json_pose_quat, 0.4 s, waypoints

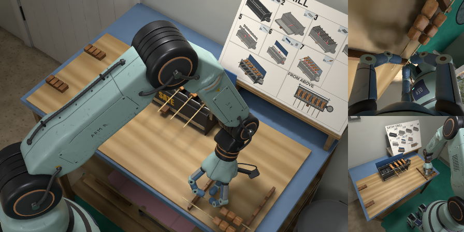R 303 -245 52, -42 2 -91, -91 3 42, 22, tips 0 -19 133, 16 9 133, -16 9 132. Base. Camera -260 -525 1242, 49 34 -80, 58 -82 0
{"arm": {"position": [0.303, -0.245, 0.052], "rotation": [0.149, 0.677, -0.703, -0.157], "gripper": 0.022, "thumb": [0.000, -0.019, 0.133], "index": [0.016, 0.009, 0.133], "middle": [-0.016, 0.009, 0.132]}, "base": [0.000, 0.000, 0.000]}

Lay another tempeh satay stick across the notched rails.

{"arm": {"position": [0.303, -0.245, 0.038], "gripper": 0.016, "thumb": [0.000, -0.013, 0.133], "index": [0.012, 0.007, 0.133], "middle": [-0.012, 0.007, 0.132]}, "base": [-0.001, 0.000, 0.000]}
